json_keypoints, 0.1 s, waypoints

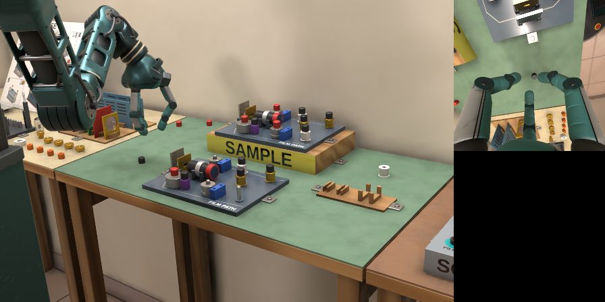R 489 32 95, -1 -1 -100, -51 86 0, 35, tips 0 -26 152, 23 13 152, -22 13 152. Base. Camera -588 -613 480, 86 37 -35, 37 -93 -6
{"arm": {"points": [489.3, 32.7, 214.5, 502.5, 8.2, 94.6, 474.8, 55.4, 94.4], "thumb": [0.0, -25.7, 152.1], "index": [22.5, 13.0, 152.2], "middle": [-21.8, 12.6, 152.1]}, "base": [0.0, 0.0, 0.000]}

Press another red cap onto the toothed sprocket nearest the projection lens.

{"arm": {"points": [526.1, 69.5, 213.3, 539.7, 46.1, 93.2, 513.1, 93.8, 93.3], "thumb": [0.0, -25.1, 151.9], "index": [22.8, 13.4, 151.5], "middle": [-22.2, 12.4, 152.0]}, "base": [0.2, 0.0, 0.000]}
